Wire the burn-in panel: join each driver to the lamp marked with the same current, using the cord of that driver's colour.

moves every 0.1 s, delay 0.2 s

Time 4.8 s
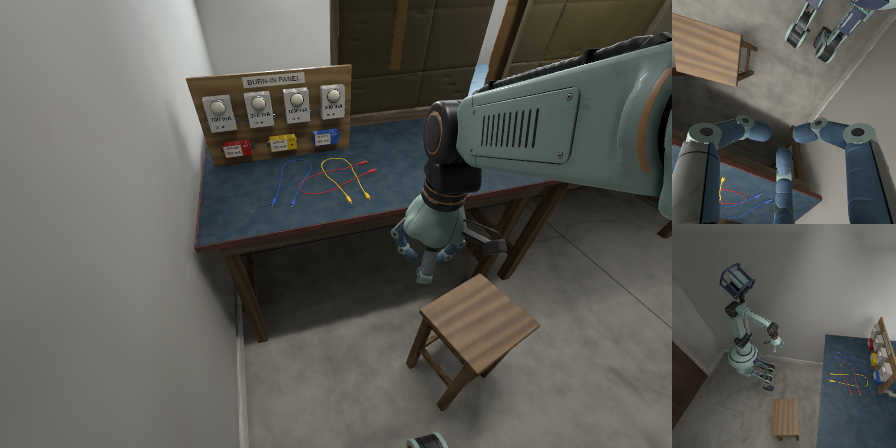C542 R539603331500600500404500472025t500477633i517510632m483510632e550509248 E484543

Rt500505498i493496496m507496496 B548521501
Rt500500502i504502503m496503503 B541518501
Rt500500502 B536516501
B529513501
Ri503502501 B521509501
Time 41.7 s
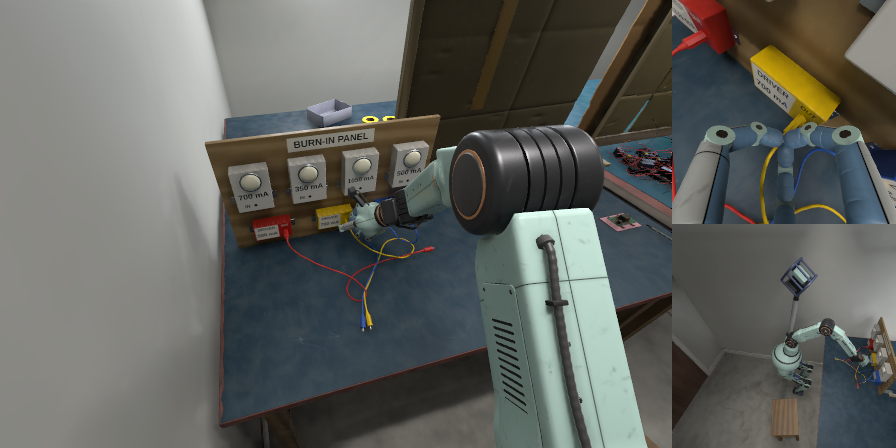C542 R510646401448571548580522555006t500488632i509505631m491506632e545542308 E484543

R524489477497510496500t500499500m498501500
R537491477497522492500
R540494482497529489500
R533499489497528487500
R527502497498526487500
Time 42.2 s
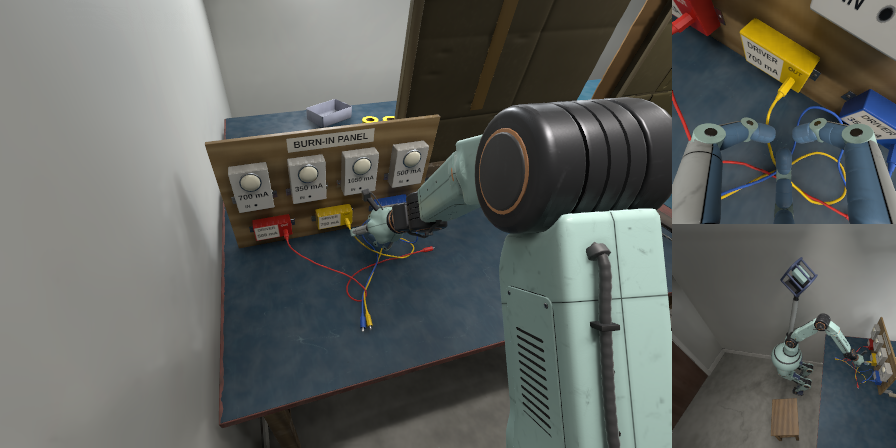C542 R523642392465576555592517534022t500481633i516510633m483509632e546532299 E484543

R526503500498528487500
R531504501495534486500
R536506502492540484500
R536508503491541486500
R533509505491539489500
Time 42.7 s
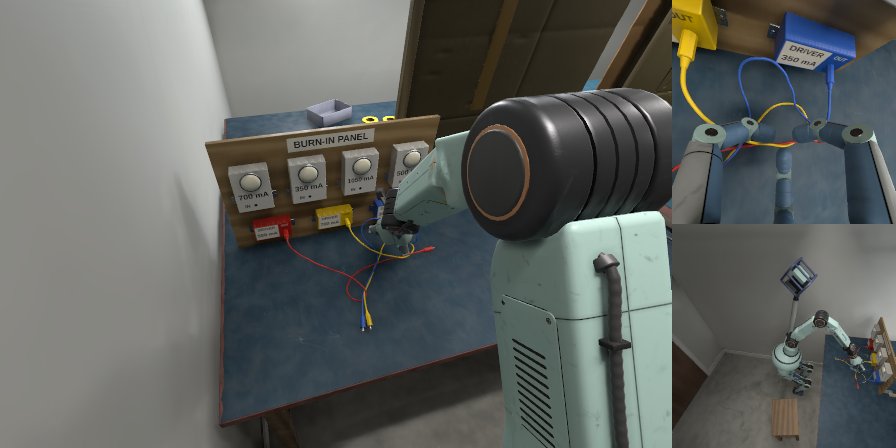C542 R542643391518582554597494478022t500481633i516510633m483509632e541529295 E484543

R530512504492532492500
R524514503493525495500
R514512502496514497500
R506510501498505498500
R501507500499502499500
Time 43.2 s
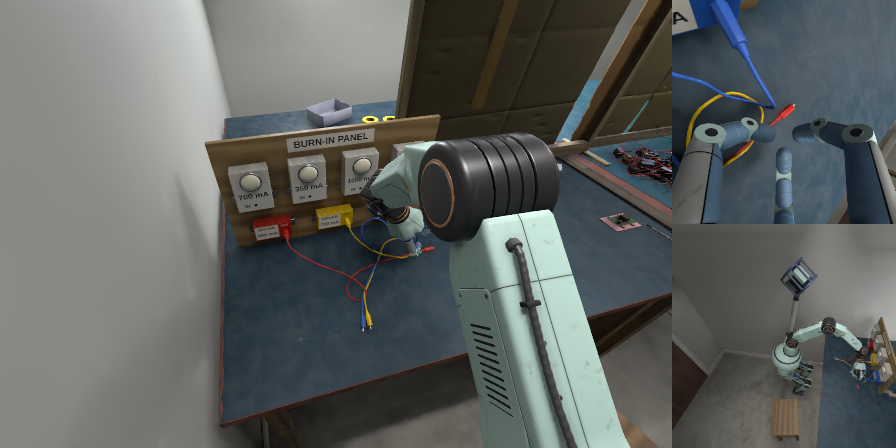C542 R559649391554582519566473430022t500481633i516510633m483509632e538544309 E484543

R500505501
hold
R500501500
hold
hold
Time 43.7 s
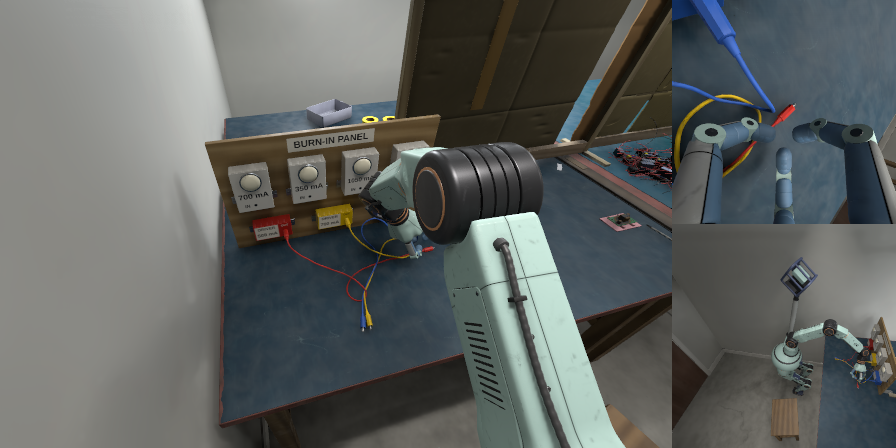C542 R560652392555582517564471429022t500481633i516510633m483509632e538548313 E484543

R501501501500499500500
R506506503500495500500
R512512506500490500500
R513516506500488500500
R511518505500489501500
R505516503
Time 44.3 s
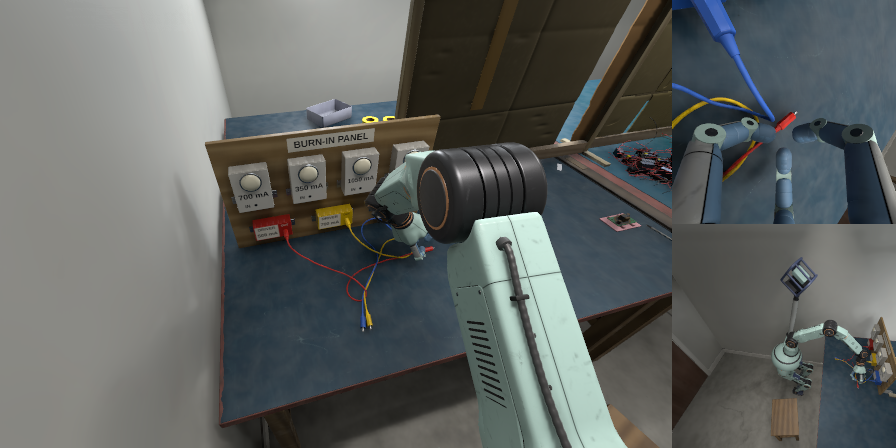C542 R563655394553582522571471436022t500481633i516510633m483509632e539549313 E484543

R502512501500498500500
hold
R500501500
hold
hold
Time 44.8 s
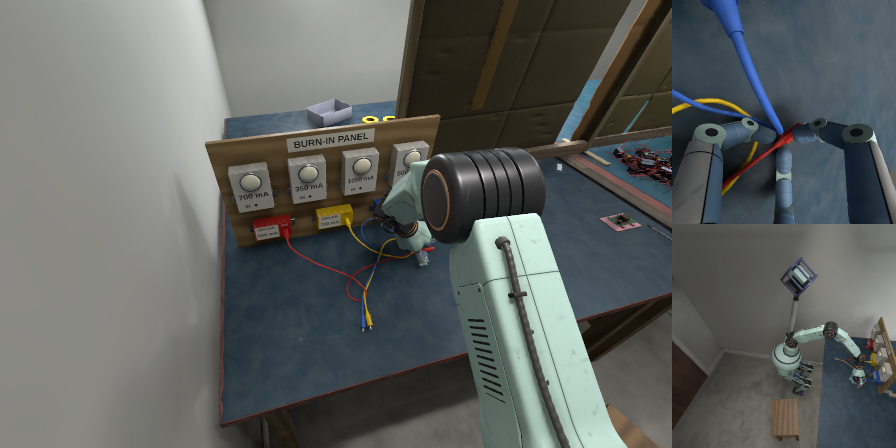C542 R565661395551582526576472442021t500481632i516510633m483509632e541551315 E484543

R500502500t500505500i496497500m504498500
R501503500
R501503500t500505500i495497500m504498500
R501503500t500504500i495497500m504498500
R501504499t500504500i495497499m504498500
R501505499t500504500i499500499m499500500
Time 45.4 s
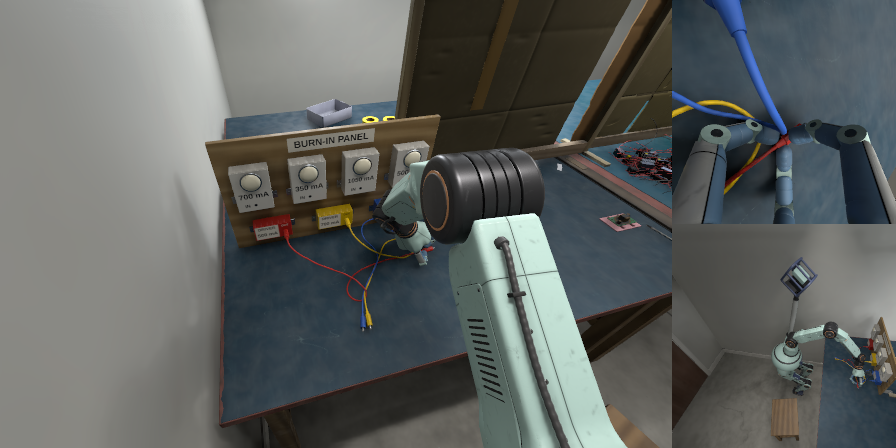C542 R565662395551582527576472442012t500486633i512507633m487508633e541551315 E484543

Rt500505500i499500499m499500500
Rt500505500
Rt500505500i499500500m499500500
Rt500505500
Rt500503497i494497497m505496497
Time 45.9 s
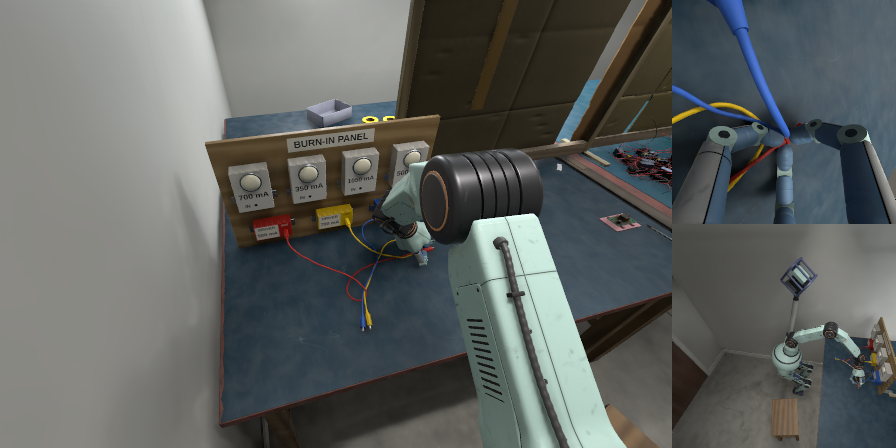C542 R565662395551582526576472442009t500492633i513507633m488508632e541552315 E484543

Rt500503497
Rt500503497
hold
R502502498499500500500
R503496489498500500500
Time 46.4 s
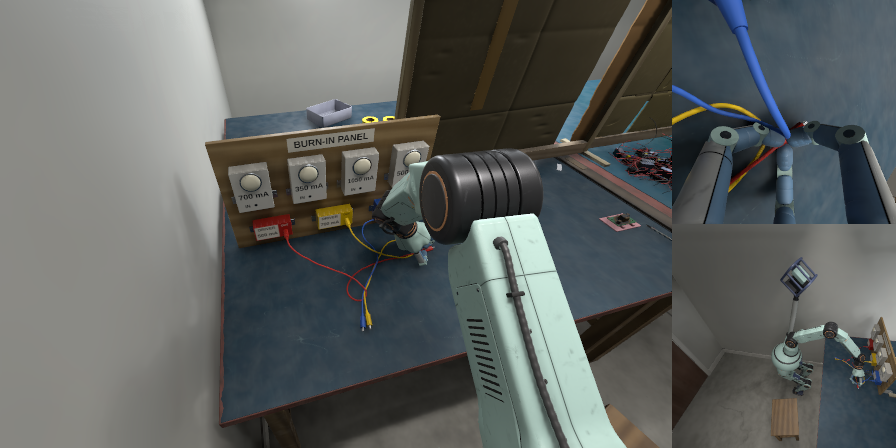C542 R565662395551582526576472442006t500492633i510506631m489508632e540552315 E484543

R504486479498500499500
R503470478499496497500t500505496i497498499m506496496
R500458483499490495500t500506496i497498499m506495496
R496457495497478488500i496498498m507495495
R493461506494467482500t500507496i496497498m507494495
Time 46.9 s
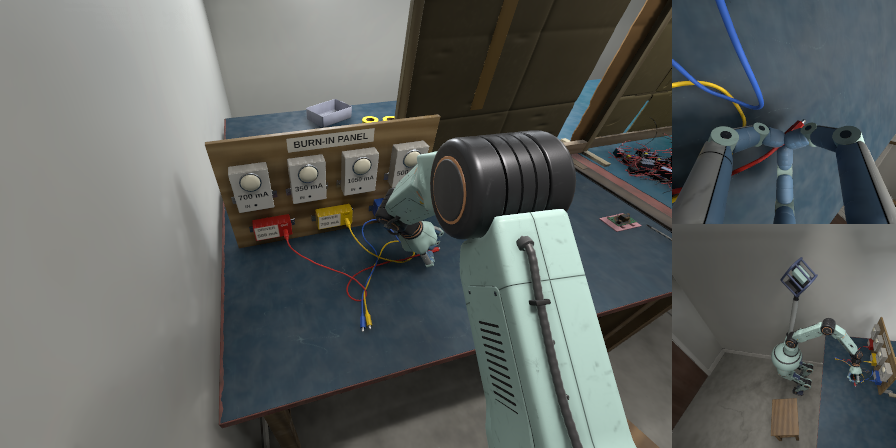C542 R566653387552581527578468446003t500493633i507504630m490507632e541544310 E484543

R491467512492462478500t500507495i495497497m508494494
R491470512491462475500t500508494i495496496m509493493
R490471513491463474500t500509494i494496496m510493493
R490471514492464474500
R491473517494467475500t500510493i493495495m511492492
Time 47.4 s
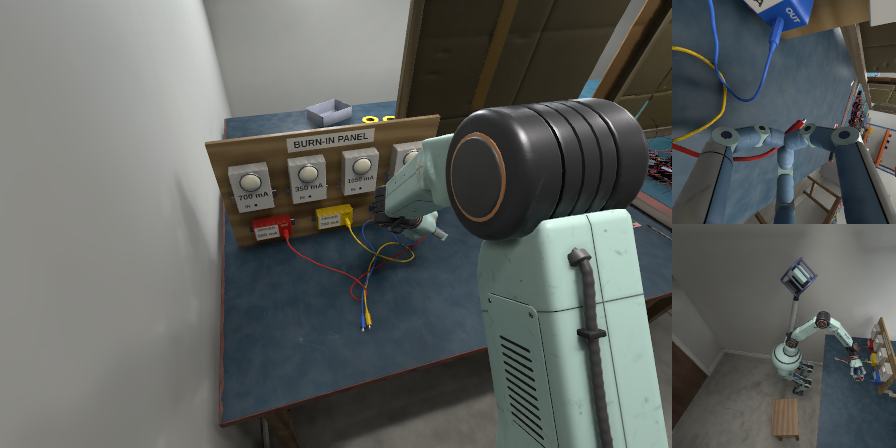C542 R562633391554566552575434504002t500493633i506505630m490508632e540532298 E484543

R490475520496472476500t500510492i492494494m512491490
R490481524499480483500t500511492i491494493
R491487525501487489500t500509494i494495496m509492492
R494494520t500510493i493495495m510491491
R496499513502498499500m510492492
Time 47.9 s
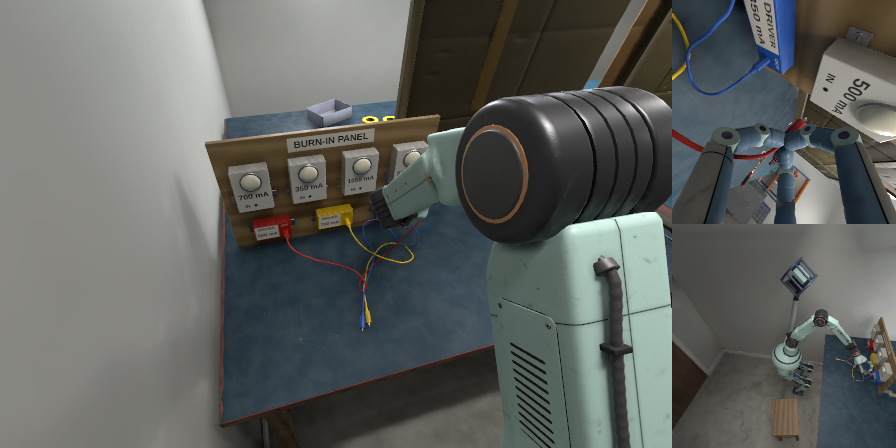C542 R556620403546550574531414539001t500494633i506505630m491508633e540529294 E484543

R498500507t500509493
R499499504
R500500502
R500501501
hold
